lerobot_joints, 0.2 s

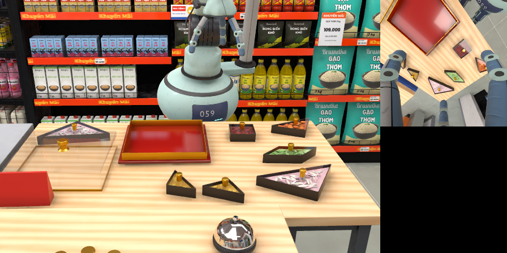R joints 14 -8 113 2 67 -105, 335 -83 1142, 0 0 -100, 0 100 0, 142, tips 0 -82 147, 71 41 147, -71 41 147. Torso joints 275. Base. Camera 1453 -523 1414, -87 28 -40, 30 95 0
{"j1.pos": 14.5, "j2.pos": -7.6, "j3.pos": 113.2, "j4.pos": 2.1, "j5.pos": 66.8, "j6.pos": -105.2, "grip.pos": 100, "thumb_x.pos": 0.0, "thumb_y.pos": -81.8, "thumb_z.pos": 146.7, "index_x.pos": 70.7, "index_y.pos": 40.8, "index_z.pos": 146.7, "middle_x.pos": -70.7, "middle_y.pos": 40.8, "middle_z.pos": 146.7, "t1.pos": 274.9, "forward.pos": 0.0, "left.pos": 0.0, "turn_left.pos": 0.0}

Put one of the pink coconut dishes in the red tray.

{"j1.pos": 13.8, "j2.pos": -6.6, "j3.pos": 112.8, "j4.pos": 2.1, "j5.pos": 66.2, "j6.pos": -104.5, "grip.pos": 93, "thumb_x.pos": 0.0, "thumb_y.pos": -69.8, "thumb_z.pos": 146.7, "index_x.pos": 60.7, "index_y.pos": 34.8, "index_z.pos": 146.7, "middle_x.pos": -60.7, "middle_y.pos": 34.7, "middle_z.pos": 146.7, "t1.pos": 274.9, "forward.pos": -0.1, "left.pos": 0.0, "turn_left.pos": 0.0}
